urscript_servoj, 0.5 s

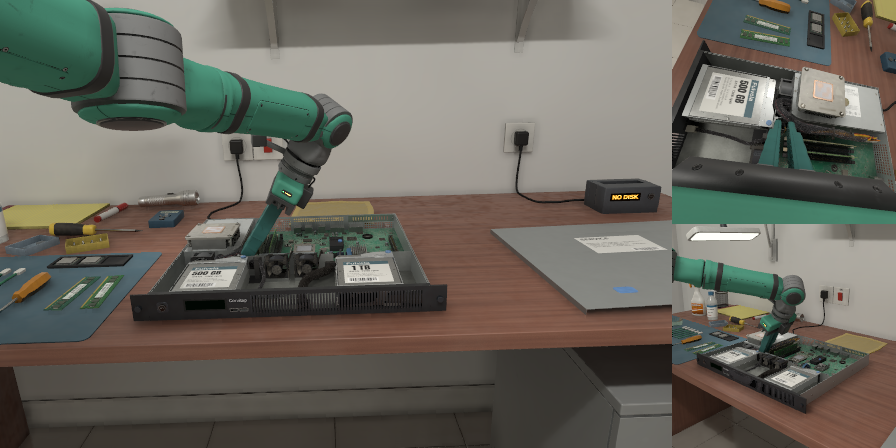R joints 53 74 86 28 130 94 -129, 492 -640 809, 44 31 -84, 69 -72 9, 12. Camera -231 -126 1126, 67 -68 -30, -72 -69 -3
servoj([0.9272, 1.2989, 1.5046, 0.4918, 2.2606, 1.6412, -2.2596])
rq_move(231)

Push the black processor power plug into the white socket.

servoj([0.8628, 1.3051, 1.5293, 0.6332, 2.2702, 1.6714, -2.2269])
